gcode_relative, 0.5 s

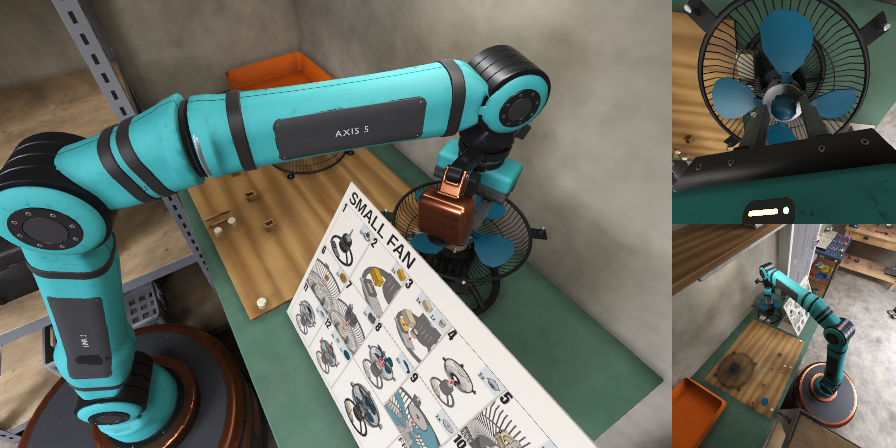R 767 -261 179, 0 0 -100, 34 -94 0, 43. Base. Camera 385 -523 637, 31 59 -74, 86 -51 -5

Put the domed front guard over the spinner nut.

G91 G1 X0.2 Y4.2 Z23.6 A0.0 B0.1 C0.1 S43.0
